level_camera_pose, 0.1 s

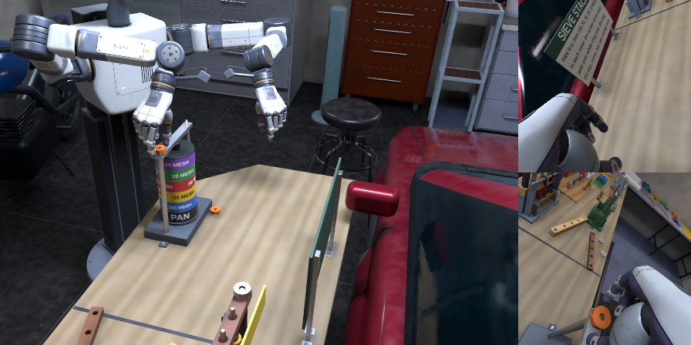R -232 621 1109, 0 100 0, -37 0 -93, 29, tips 15 16 124, 15 77 125, 6 43 71, -10 41 61, -22 40 55. L 39 710 1369, 0 100 0, -41 0 91, 23, tips 15 -21 124, 15 -73 125, 7 -43 74, -10 -40 66, -21 -39 60. Base. Camera 917, 1 53 85, 100 -3 0
R442655527500600500463500407029t500500500i500500500m500500500r500500500l500500500 L510678592500600500459500591023t500500500i500500500m500500500r500500500l500500500 B500500500

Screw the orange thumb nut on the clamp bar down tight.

R442655528500600500504500400027t501502500m500500503r500499505l501499503 L509677592500600500459500591022t500501500r500500499
